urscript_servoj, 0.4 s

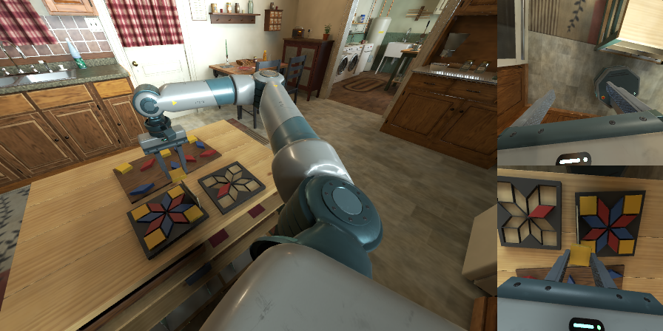R joints 103 55 -97 112 -83 90 -99, 554 -313 122, 1 0 -100, 42 91 0, 50. L joints 2 113 17 126 120 -91 39, 377 439 258, 0 0 -100, 0 -100 0, 128. Torso joints 605. Base. Head -59 41. Camera 98 -72 539, 39 -64 -66, -85 -52 0
servoj([1.7903, 0.9684, -1.6945, 1.9573, -1.4472, 1.5718, -1.7299]) # right
rq_move(156) # right
servoj([0.0348, 1.9757, 0.2928, 2.1983, 2.0888, -1.5797, 0.6848]) # left
rq_move(0) # left
set_torso([0.605])
set_base([0.000, 0.000, 0.0000])
set_head([-1.0215, 0.7142])

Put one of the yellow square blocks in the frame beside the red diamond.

servoj([1.7988, 1.2026, -1.6774, 2.2834, -1.4386, 1.5976, -1.6819]) # right
rq_move(174) # right
servoj([0.0330, 1.9769, 0.2932, 2.1985, 2.0876, -1.5783, 0.6852]) # left
set_base([0.000, 0.000, 0.0006])
